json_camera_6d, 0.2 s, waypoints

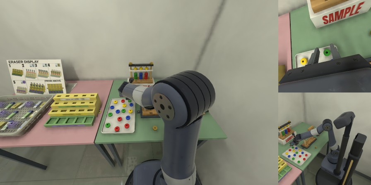R -75 21 714, -3 17 99, 100 -2 3, 38. Base. Camera 547, 0 -76 -65
{"arm": {"position": [-0.075, 0.021, 0.714], "rotation": [-0.025, -0.985, 0.168, 0.999, -0.020, 0.033], "gripper": 0.038}, "base": [0.000, 0.000, 0.000]}

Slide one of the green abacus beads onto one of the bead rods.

{"arm": {"position": [-0.075, 0.025, 0.718], "rotation": [-0.026, -0.985, 0.168, 0.999, -0.021, 0.033], "gripper": 0.038}, "base": [0.000, 0.000, 0.000]}
